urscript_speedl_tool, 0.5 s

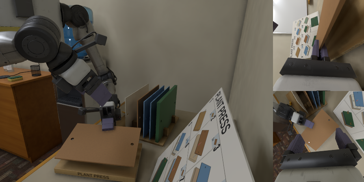R -113 147 429, 45 78 43, 67 2 -74, 94. L -96 313 520, 13 18 -97, 4 98 19, 4. Base. Camera 392, 0 32 95, 100 0 0

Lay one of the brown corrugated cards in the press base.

speedl(in_tool([0.000, 0.000, 0.000, 0.00, 0.00, 0.00]), a=5) # right
rq_move(0) # right
speedl(in_tool([0.003, 0.051, 0.010, 0.00, 0.00, 0.00]), a=5) # left
rq_move(255) # left
set_base([0.000, 0.000, 0.000])
